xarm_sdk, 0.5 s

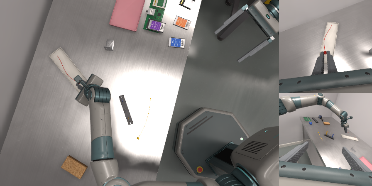R 527 -78 303, -4 89 -46, 99 9 10, 128. L 787 500 94, 55 24 -80, 40 -92 0, 11. Camera 493 364 1098, 10 -7 -99, -57 -82 0
right.set_servo_cartesian([527.5, -77.6, 303.0, 167.7, -61.8, 106.2])
right.set_gripper_position(850)
left.set_servo_cartesian([786.5, 500.1, 93.6, 179.8, -36.7, 23.6])
left.set_gripper_position(72)

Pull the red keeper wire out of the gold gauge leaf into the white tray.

right.set_servo_cartesian([527.3, -77.7, 303.1, 167.6, -61.8, 106.4])
left.set_servo_cartesian([789.7, 500.1, 86.1, 179.6, -37.0, 23.2])
left.set_gripper_position(1)
